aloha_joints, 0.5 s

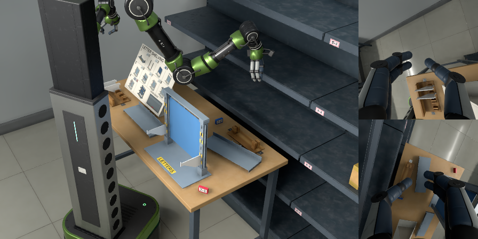R joints 60 24 106 18 -101 125, 351 -688 421, -19 -24 -95, -98 6 19, 23, tips 0 -21 145, 12 19 147, -12 19 147. L joints 13 23 85 9 -82 106, 660 404 317, 10 53 -84, 61 -70 -37, 25, tips 0 22 146, 12 -20 146, -12 -20 146. Torso joints 797. Base. Camera -1407 -1187 1421, 73 38 -57, 46 -89 0
[0.221, 0.409, 1.491, 0.150, -1.428, 1.844, 0.19, 0.000, 0.022, 0.146, 0.012, -0.020, 0.146, -0.012, -0.020, 0.146, 1.047, 0.413, 1.844, 0.322, -1.771, 2.186, 0.18, 0.000, -0.021, 0.145, 0.012, 0.019, 0.147, -0.012, 0.019, 0.147, 0.797, 0.000, 0.000, 0.000]

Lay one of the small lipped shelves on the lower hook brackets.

[0.221, 0.411, 1.487, 0.149, -1.426, 1.844, 0.20, 0.000, 0.022, 0.146, 0.012, -0.021, 0.146, -0.012, -0.020, 0.146, 1.046, 0.413, 1.843, 0.323, -1.770, 2.187, 0.18, 0.000, -0.021, 0.145, 0.012, 0.020, 0.147, -0.012, 0.019, 0.146, 0.797, 0.013, 0.005, 0.027]
